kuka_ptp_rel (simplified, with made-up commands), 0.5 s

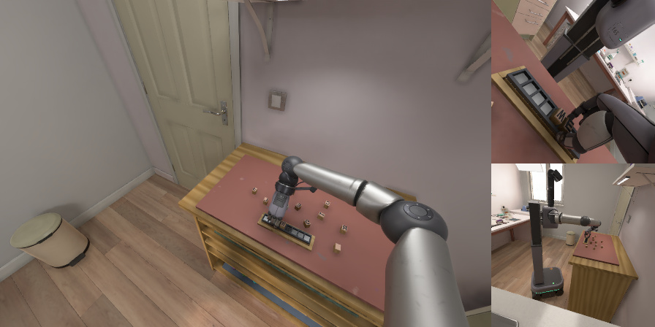R joints 95 38 73 79 -49 -90 -115, 461 -111 904, 4 2 -100, -87 49 -2, 14, tips 13 20 104, 13 56 105, 6 37 58, -8 34 52. Torso joints 758. Base. Head 0 40. Camera 136 -2 1441, 76 0 -64, 0 -100 0

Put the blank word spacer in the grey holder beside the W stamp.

PTP_REL {A1 2.38, A2 0.48, A3 0.49, A4 0.78, A5 1.27, A6 -1.83, A7 1.29}
GRIP(39.0)
SET_thumb({thumb_x -0.1, thumb_y -12.5, thumb_z 0.0})
SET_index({index_x 0.0, index_y 15.1, index_z 0.0})
SET_middle({middle_x -1.0, middle_y -0.1, middle_z 2.8})
SET_ring({ring_x 0.0, ring_y -0.1, ring_z 3.6})
